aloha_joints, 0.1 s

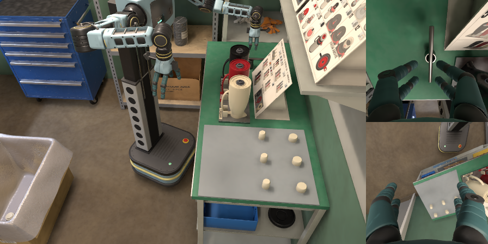R joints 8 105 3 111 -72 96 111, 381 -418 492, 0 0 -100, 0 100 0, 112, tips 19 -66 131, 19 66 131, -19 66 131, -19 -66 131. L joints 18 44 -8 69 -136 88 -78, 457 488 163, 0 0 -100, 35 -94 0, 34, tips 19 25 131, 19 -25 131, -19 -25 131, -19 25 131. Torso joints 910. Base. Camera 922 -1223 1284, -35 59 -72, 88 47 -4
[0.313, 0.764, -0.135, 1.210, -2.370, 1.529, -1.367, 0.30, 0.019, 0.025, 0.131, 0.019, -0.025, 0.131, -0.019, -0.025, 0.131, -0.019, 0.025, 0.131, 0.147, 1.831, 0.059, 1.931, -1.253, 1.670, 1.936, 1.00, 0.019, -0.066, 0.131, 0.019, 0.066, 0.131, -0.019, 0.066, 0.131, -0.019, -0.066, 0.131, 0.910, 0.000, 0.000, 0.000]

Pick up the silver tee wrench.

[0.342, 0.709, -0.183, 1.104, -2.404, 1.442, -1.376, 0.30, 0.019, 0.025, 0.131, 0.019, -0.025, 0.131, -0.019, -0.025, 0.131, -0.019, 0.025, 0.131, 0.145, 1.831, 0.060, 1.931, -1.253, 1.670, 1.936, 1.00, 0.019, -0.066, 0.131, 0.019, 0.066, 0.131, -0.019, 0.066, 0.131, -0.019, -0.066, 0.131, 0.910, 0.000, 0.000, 0.000]
